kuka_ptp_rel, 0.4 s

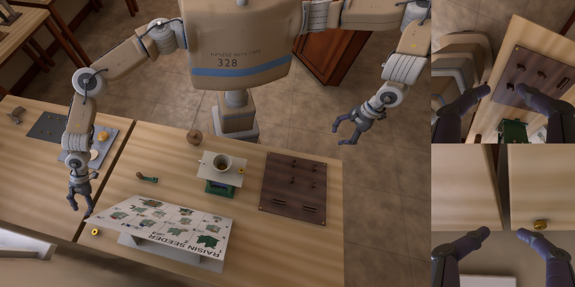R joints 79 66 -118 53 -19 0 29, 483 -717 43, 56 -32 -77, 49 87 0, 37, tips 0 -27 146, 0 27 146. L joints 121 48 -123 102 -65 25 -35, 394 308 177, 0 -23 -97, 100 1 -1, 35, tips 0 26 146, 0 -26 147. Torso joints 575. Base. Camera 747 -179 913, -48 3 -88, 15 99 -4

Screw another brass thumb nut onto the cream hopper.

R: PTP_REL {A1 0.00, A2 -0.19, A3 0.00, A4 -0.17, A5 -0.10, A6 0.01, A7 0.04}
R: GRIP(36.9)
L: PTP_REL {A1 -0.11, A2 -0.12, A3 -0.07, A4 -0.35, A5 0.05, A6 0.12, A7 -0.21}
L: GRIP(36.0)
SET_base({forward -17.6, left -17.3, turn_left 6.80})
